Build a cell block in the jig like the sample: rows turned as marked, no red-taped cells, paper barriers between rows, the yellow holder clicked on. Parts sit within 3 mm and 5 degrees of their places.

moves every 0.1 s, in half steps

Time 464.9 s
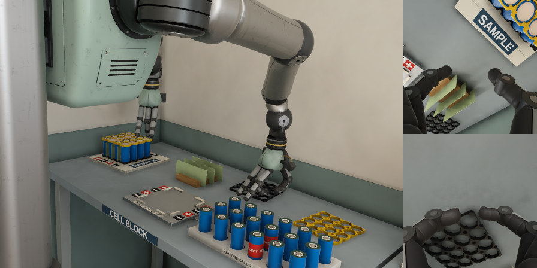C514 R557617545500600500412500453020t500480629i523603629m500518631r477601631e547505481 L459588606500600500505500600047t500534645i523400632m500468647r477400632e396481585

R505494492500466500500
R505496492500470500500
R505494492500476500500e498506499
R502496494500486500500e497514501
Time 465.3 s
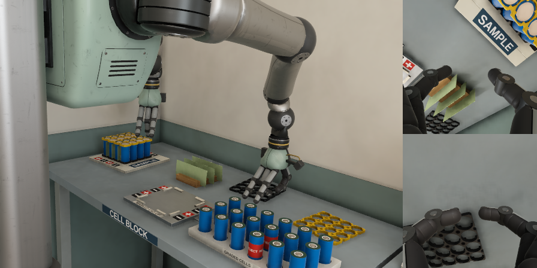C514 R559616544500600500425500434020t500480629i523603629m500518631r477601631e548503481 L459588606500600500505500600047t500534645i523400632m500468647r477400632e396481585

R501498496
hold
hold
B501500501
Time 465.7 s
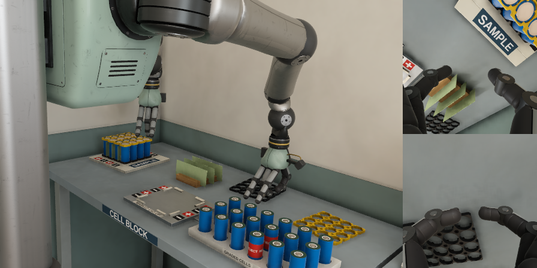C514 R559616544500600500426500432020t500480629i523603629m500518631r477601631e548504480 L459588606500600500505500600047t500534645i523400632m500468647r477400632e396481585

B506499509
B517498523
B527497537
B531496542
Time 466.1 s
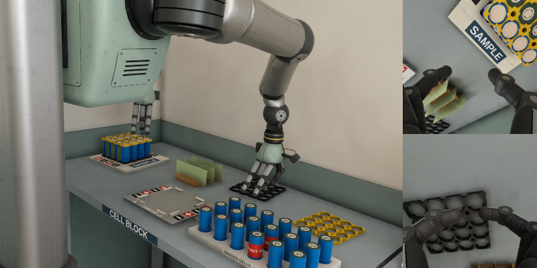C514 R557616559500600500432500426020t500480629i523603629m500518631r477601631e550504493 L451587613500600501497499600047t500534645i523400632m500468647r477400632e393481587

B528497537
B519498524
hold
hold
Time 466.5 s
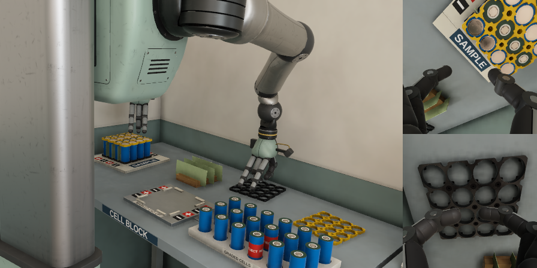C514 R555617572500600499437499423020t500480629i523603629m500518631r477601631e553504507 L447589620500600500491500600047t500534645i523400632m500468647r477400632e387481590

hold
hold
hold
hold
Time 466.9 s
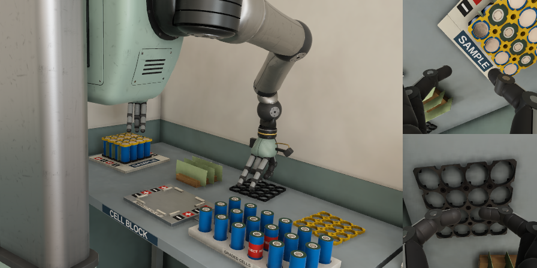C514 R554616570500600500437500423020t500480629i523603629m500518631r477601631e552504506 L446587618500600500491500600047t500534645i523400632m500468647r477400632e388481589

hold
hold
hold
hold
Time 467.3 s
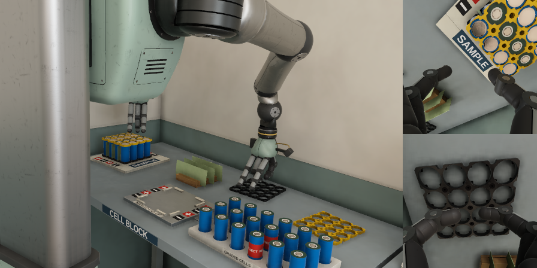C514 R555616571500600500437500423020t500480629i523603629m500518631r477601631e553504507 L447588618500600500491500600047t500534645i523400632m500468647r477400632e388481589

R500514494
R501532493
R501530493
R501520496
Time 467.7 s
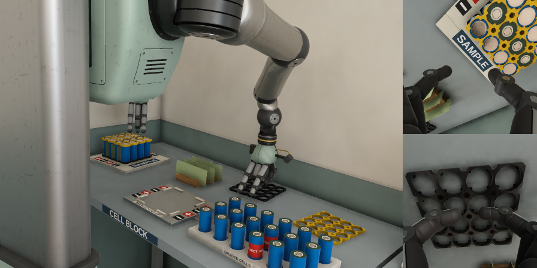C514 R555621570500600500437500423020t500480629i523603629m500518631r477601631e551508507 L447588619500600500491500600047t500534645i523400632m500468647r477400632e388481589

R498516496
R500514494
R500510494
R500508497
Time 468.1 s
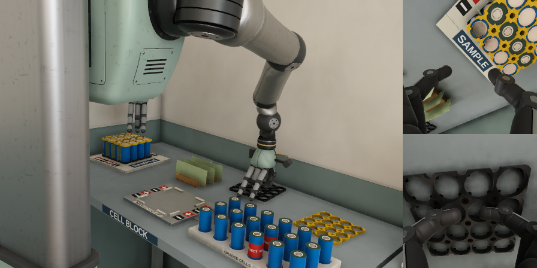C514 R555625570500600500437500423020t500480629i523603629m500518631r477601631e550510507 L447588618500600500491500600047t500534645i523400632m500468647r477400632e388481589

R500504497
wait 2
Rt500502500m500499501r500502498
Rt500505500m500496501
hold
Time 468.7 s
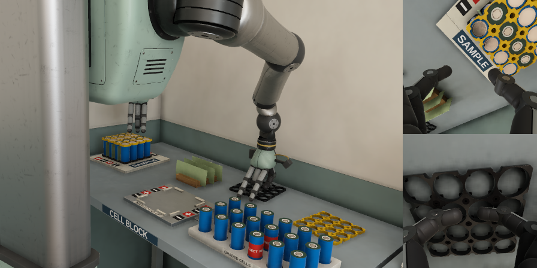C514 R555625570500600500437500423015t500482629i523603629m500515631r477600632e549511507 L447588619500600500491500600047t500534645i523400632m500468647r477400632e388481589

Rm500495500
Rt500504500m500495500
Rm500495500
Rt500504500m500495500
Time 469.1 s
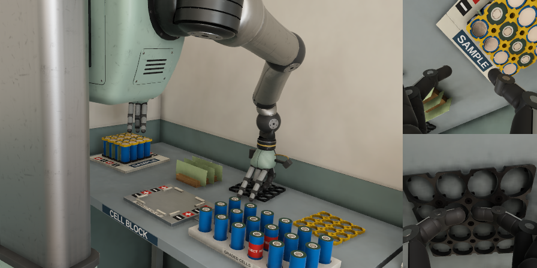C514 R555625571500600500437500423007t500486629i523603629m500510631r477600632e549511507 L447588619500600500491500600047t500534645i523400632m500468647r477400632e388481589

Rt500504500m500495500
Rt500504500m500495500
Rt500505500m500500499
Rt500505500m500501500
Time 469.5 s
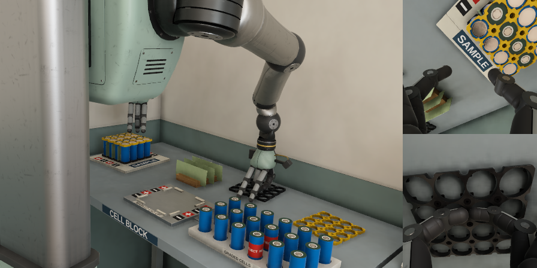C514 R555625570500600500437500423000t500490629i523603629m500506630r477600632e549511507 L447588619500600500491500600047t500534645i523400632m500468647r477400632e388481589

Rt500505500m500502500
Rt500501498i500499501m500495497
Ri500497503m500493497r500501499
Rt500500498i500495504m500492497
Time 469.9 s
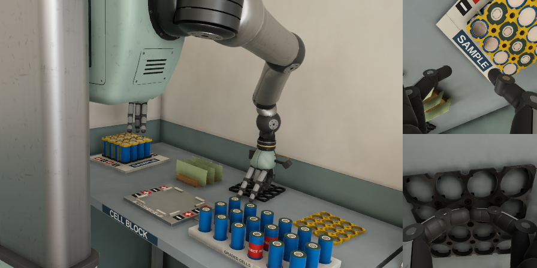C514 R555625570500600500437500423000t500491629i523602629m500506630r477600632e549511507 L447588619500600500491500600047t500534645i523400632m500468647r477400632e388481589

Ri500495504m500495498r500499500
Rt500503499i500496503
R500494497i500498502
R500492497
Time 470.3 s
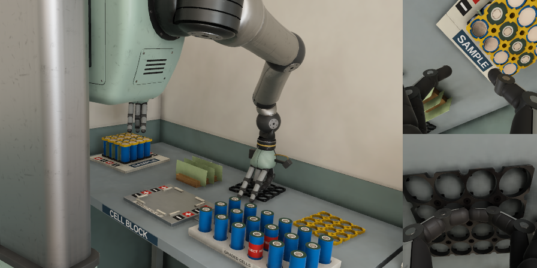C514 R555625570500600500437500423000t500491629i523597634m500505630r477595635e549511507 L447588619500600500491500600047t500534645i523400632m500468647r477400632e388481589

R501492496
Rt500503498m500495497r500503497
hold
Rt500504497m500493496r500503498
Rt500505497i500499501m500492496
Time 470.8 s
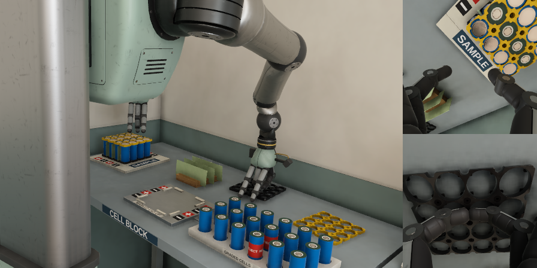C514 R555624570500600500437500423000t500491629i523596635m500505630r477594637e550510507 L447588619500600500491500600047t500534645i523400632m500468647r477400632e388481589

Rm500492495r500503498
Ri500506495m500491495r500505496
Ri500505496r500505496
Ri500505496r500505496
